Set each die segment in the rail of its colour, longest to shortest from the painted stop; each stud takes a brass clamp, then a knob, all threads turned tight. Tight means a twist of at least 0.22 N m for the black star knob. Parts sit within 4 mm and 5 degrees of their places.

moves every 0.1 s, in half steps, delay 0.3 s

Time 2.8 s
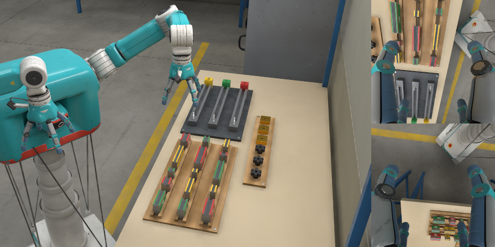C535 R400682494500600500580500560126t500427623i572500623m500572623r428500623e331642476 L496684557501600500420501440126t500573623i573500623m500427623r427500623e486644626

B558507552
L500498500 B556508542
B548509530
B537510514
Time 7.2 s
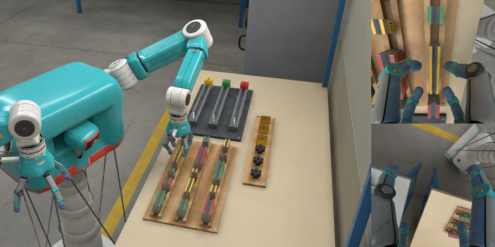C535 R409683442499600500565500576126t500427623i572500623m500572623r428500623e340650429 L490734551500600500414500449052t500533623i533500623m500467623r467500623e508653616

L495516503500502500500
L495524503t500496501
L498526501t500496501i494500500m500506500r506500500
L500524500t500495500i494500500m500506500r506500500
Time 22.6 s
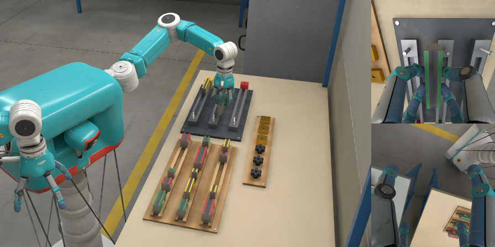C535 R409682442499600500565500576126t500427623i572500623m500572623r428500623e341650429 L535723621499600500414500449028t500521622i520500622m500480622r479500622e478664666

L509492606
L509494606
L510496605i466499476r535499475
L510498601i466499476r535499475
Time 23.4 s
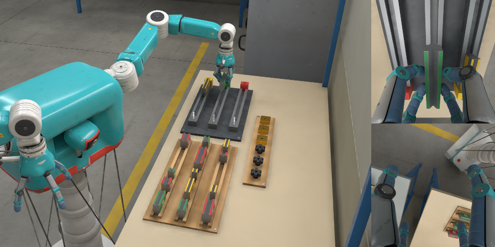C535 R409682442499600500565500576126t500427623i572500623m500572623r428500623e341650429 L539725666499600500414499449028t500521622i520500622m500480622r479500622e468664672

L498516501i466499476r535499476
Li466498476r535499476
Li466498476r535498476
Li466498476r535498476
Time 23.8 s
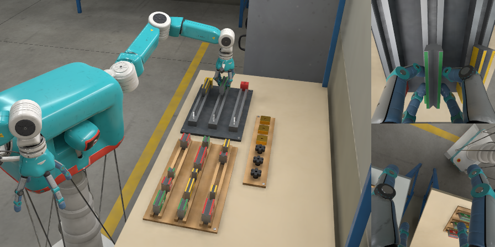C535 R409682442499600500565500576126t500427623i572500623m500572623r428500623e341650429 L540733669499600501414499449028t500521622i520500622m500480622r479500622e469665671

Li466498476r535498476
L500496500499500498500i466498476r535498476
L502498503i466498476m500537473r535498476
L503500505i466498476r535498476
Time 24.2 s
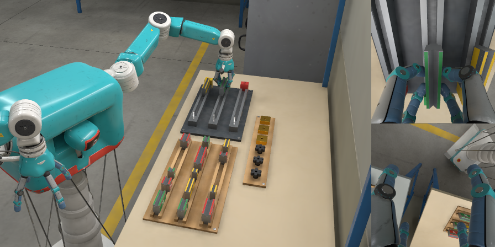C535 R409682442499600500565500576126t500427623i572500623m500572623r428500623e341650429 L540733669499600501414500449028t500521622i520500622m500480622r479500622e469665671

L502502503501500497500i466498476r535498476
L499504503i466498475r535498475
L498504501i466498475r535498475
L500504500i466498475r535498475
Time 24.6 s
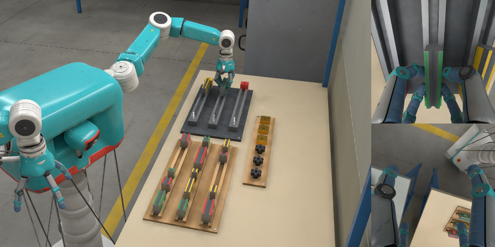C535 R409682442499600500565501576126t500427623i572500623m500572623r428500623e341650429 L541735669501600500414501449028t500521622i520500622m500480622r479500622e469665671

L499504498i466498475m500537472r535498475
L500504500i466498476r535498475
L499502503i466498476r535498475
L500498504i466498476r535498476
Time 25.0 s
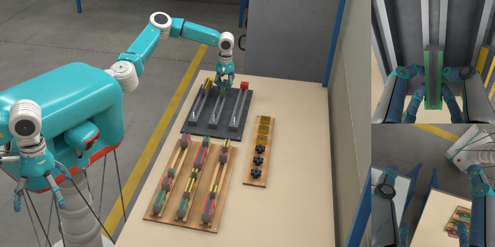C535 R409682442499600500565500576126t500427623i572500623m500572623r428500623e341650429 L541737670501600501414501449028t500521622i520500622m500480622r479500622e470666671

L499496503i466498476r535498475
L499496503i466498476r535498476
Li466498476r535498476
Li466498476r535498476
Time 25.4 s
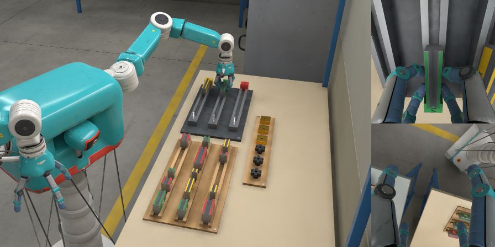C535 R409682442499600500565500576126t500427623i572500623m500572623r428500623e341650429 L541738670501600501414501449028t500521622i520500622m500480622r479500622e470666671

Li466498476r535498476
L499498503t500487493i481499490m500521489r520499490
Lt500501500i499500500m500501500r501500500
L499496503t500501500i501500500m500499500r499500500
Lt500502500i503500500m500497500r497500500
L499494503t500503500i503500500m500497500r497500500
L498492501t500508500i509500500m500490500r492500500
L498482501t500518500i517500500m500481499r483500500
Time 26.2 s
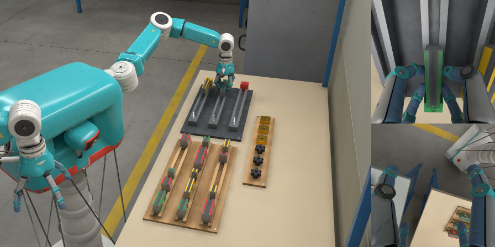C535 R409682442499600500565500576126t500427623i572500623m500572623r428500623e341650429 L541738670501600501414501449033t500524622i523500623m500477623r476500623e470666671

L500468500t500514500i514500500m500485499r486500500
L494462487t500508500m500491500
L490462466i504500500
L484470441
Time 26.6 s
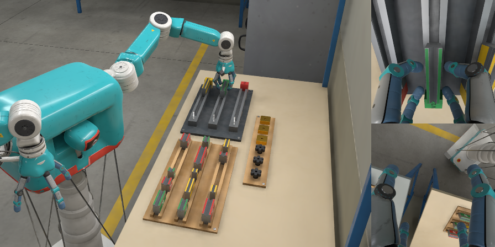C535 R409682442499600500565500576126t500427623i572500623m500572623r428500623e341650429 L541734670501600500414501449062t500539623i536500623m500463623r463500623e469665671

L479482419e490500504
L476492406e497502502
L475496405e504502500
L476498406
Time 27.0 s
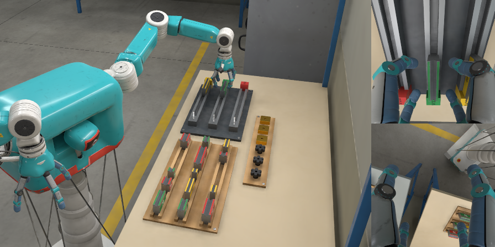C535 R409682442499600500565500576126t500427623i572500623m500572623r428500623e341650429 L538728658501600501414501449067t500540623i539500623m500460623r460500623e467664672

L475498405
L475498405499500503500
L475498405
L475498405
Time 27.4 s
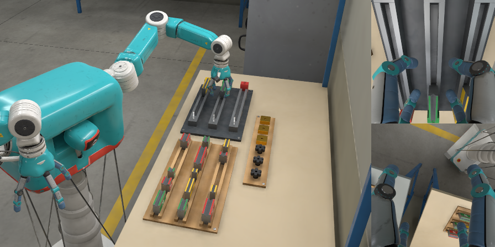C535 R409682442499600500565500576126t500427623i572500623m500572623r428500623e341650429 L532728637501600501414502449067t500540623i540500623m500460623r460500623e469664671

L476498406
L476498406
L475498405
L475498405
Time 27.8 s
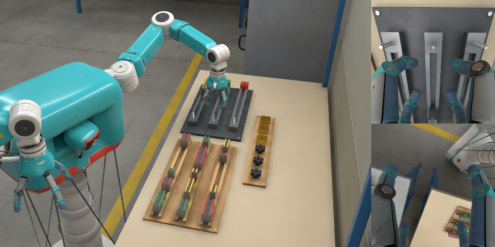C535 R409682442499600500565500576126t500427623i572500623m500572623r428500623e341650429 L527728616500600501414501449067t500540623i540500623m500460623r460500623e477664667

L475496405
L475496405
L475498405
L476498406e555500434
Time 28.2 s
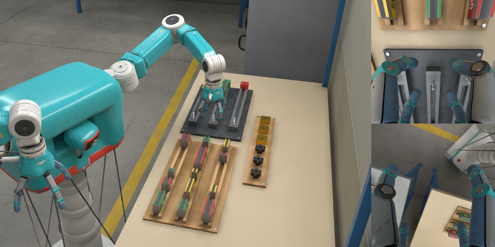C535 R409682442499600500565500576126t500427623i572500623m500572623r428500623e341650429 L521728594500600501414501449067t500540623i540500623m500460623r460500623e489664658

L476498406
L475496405
L475500405498500501500
L476506414
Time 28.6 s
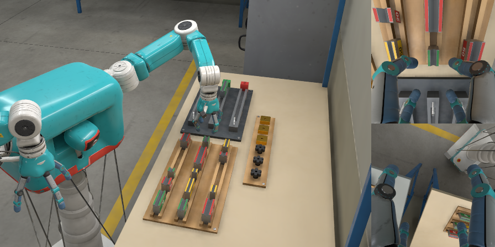C535 R409683442499600500565500576126t500427623i572500623m500572623r428500623e341650429 L516728573501600501414501449067t500540623i540500623m500460623r460500623e502665643

L481514429
L485520450
L492524472
L495520489
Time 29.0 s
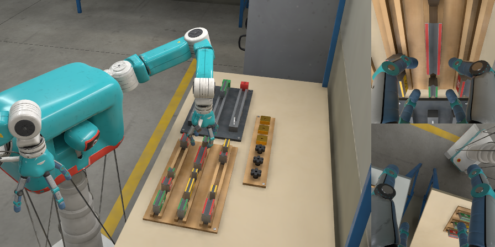C535 R409682442499600500565500576126t500427623i572500623m500572623r428500623e341650429 L511730554500600500414500449067t500540623i540500623m500460623r460500623e510666626

L498508497
hold
hold
L499508503t500496500i496500500m500504500r504500500
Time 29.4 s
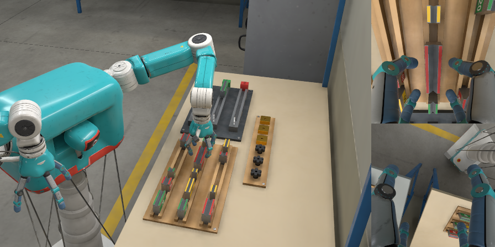C535 R409682442499600500565500576126t500427623i572500623m500572623r428500623e341650429 L510734550500600500414500449067t500540623i540500623m500460623r460500623e512668621

L499520503i495500500m500505500
L498526501t500496500m500505500r505500500
L498526501498502501500t500496500i495500500m500505500r504500500
L498520501t500496500i495500500m500505500r504500500e501502494
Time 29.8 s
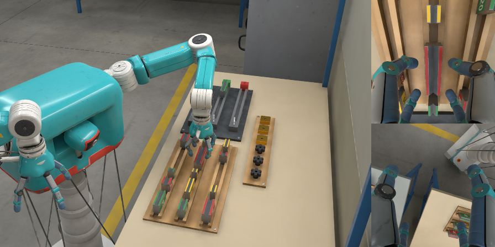C535 R409682442499600500565500576126t500427623i572500623m500572623r428500623e341650429 L510737550500600500414500449062t500538623i537500623m500463623r462500623e512669621

L499514503500500500500t500496500m500505500r504500500e501502494
Lt500496500i496500500m500505500r504500500e501502497
L498500501t500496500i496500500m500505500r504500500
Lt500496500i496500500m500505500r504500500
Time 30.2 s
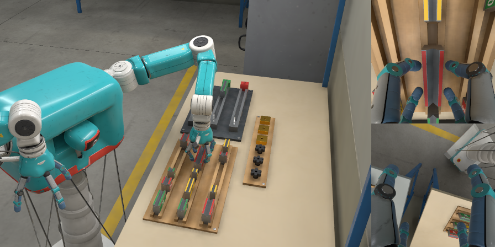C535 R409682442499600500565500576126t500427623i572500623m500572623r428500623e341650429 L510742550500600500414499450051t500533623i532500623m500468623r467500623e513671620

Lt500496500i496500500m500505500r504500500
Lt500496500i496500500m500501500r504500500
Lt500501500i501500500r504500500
Lt500496499i493500498m500508497r506500498
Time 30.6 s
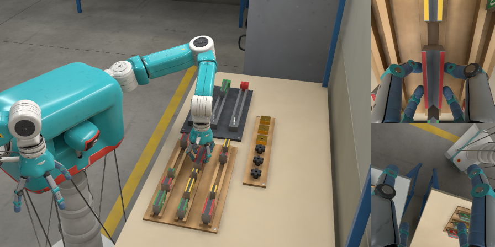C535 R409682442499600500565500576126t500427623i572500623m500572623r428500623e341650429 L510742550500600500414500450043t500528623i528500623m500472623r471500623e513671620

Lt500485494i477500490m500525489r521500491
Lt500475487i465500479m500536478r534500480
Lt500473485i463500476m500538475r537500476
hold
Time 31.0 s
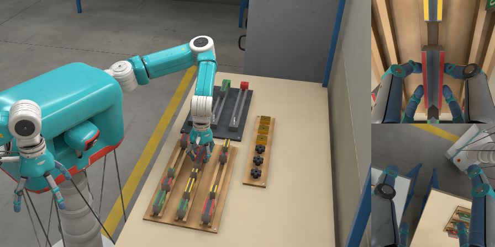C535 R409682442499600500565500576126t500427623i572500623m500572623r428500623e341650429 L510742550500600500414500450039t500526622i526500623m500474623r474500622e513671620

Lt500475486
L498494501
L498482501
L498468501
